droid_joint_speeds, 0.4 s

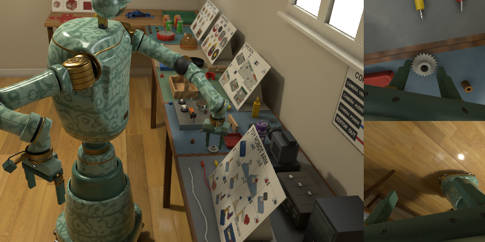R joints 107 132 -90 107 -137 123 -137, 127 -638 248, 1 1 -100, -94 35 0, 110. L joints 74 9 -91 57 100 -90 -17, 547 74 31, -1 2 -100, -100 6 1, 50. Torso joints 346. Base. Camera 630 -1394 982, -14 86 -50, 98 19 6

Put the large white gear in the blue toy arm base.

[0.00, 0.00, 0.00, 0.00, 0.00, 0.00, 0.00, 0.00, -0.04, -0.04, 0.00, -0.09, -0.04, 0.05, -0.06, 0.55, 0.000, 0.000, 0.000, 0.000]
